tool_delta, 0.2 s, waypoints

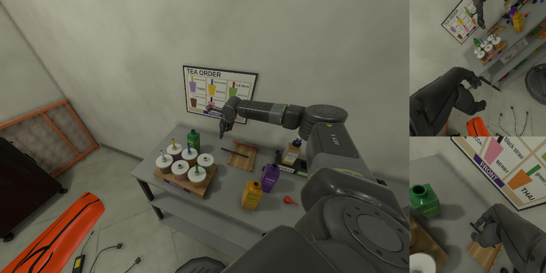R 94 494 592, -13 97 -22, 12 23 96, 6, tips 14 32 124, 15 61 127, 6 44 72, -10 41 63, -22 39 56. L -449 284 67, 0 100 1, -50 0 -87, 37, tips 15 -20 124, 24 -73 125, 7 -73 125, -10 -40 66, -22 -39 60. Base. Head -30 40. Camera 663, 0 65 76, 100 0 0

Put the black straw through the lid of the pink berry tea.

R473551566510476517507t500496500i500506499m500500502r500500502l500500502 L499500500500501500499t500500500i500499500r500500500l500500499 B500500501 E501500
